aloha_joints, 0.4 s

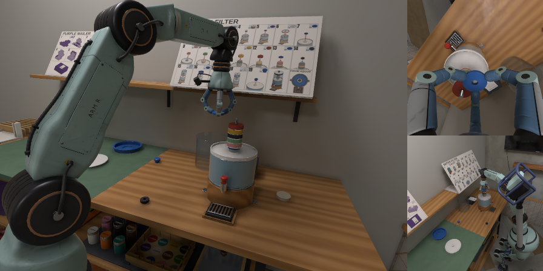R joints 23 14 67 4 89 -40, 468 -178 332, -1 1 -100, 95 31 -1, 37, tips 0 -26 133, 23 14 132, -23 14 132. Torso joints 165. Base. Camera -274 -387 484, 90 32 -29, 34 -94 5
[0.394, 0.252, 1.166, 0.076, 1.553, -0.706, 0.26, 0.000, -0.026, 0.133, 0.023, 0.014, 0.132, -0.023, 0.014, 0.132, 0.165, 0.000, 0.000, 0.000]

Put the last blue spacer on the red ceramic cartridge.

[0.425, 0.295, 1.105, 0.081, 1.574, -0.735, 0.16, 0.000, -0.018, 0.129, 0.015, 0.008, 0.128, -0.015, 0.008, 0.128, 0.165, 0.000, 0.000, 0.000]
